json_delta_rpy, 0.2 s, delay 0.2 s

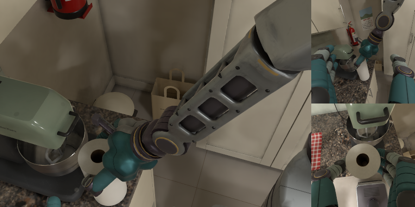R 632 41 1112, 60 -2 -80, -12 -99 -6, 105, tips 0 -66 232, 37 57 235, 0 67 235, -37 62 235. L 494 222 1293, 38 -92 -7, -91 -35 -22, 202, tips 0 120 232, 37 -117 234, 0 -117 234, -37 -117 234. Camera 331 395 1968, 21 -55 -81, -95 -31 -3

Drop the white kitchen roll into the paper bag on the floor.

{"right": {"position": {"x": -8.8, "y": -2.0, "z": 14.3}, "grip": 0.43, "thumb": {"thumb_x": 0.0, "thumb_y": 1.2, "thumb_z": 0.3}, "middle": {"middle_x": 0.0, "middle_y": -1.0, "middle_z": 0.0}}}
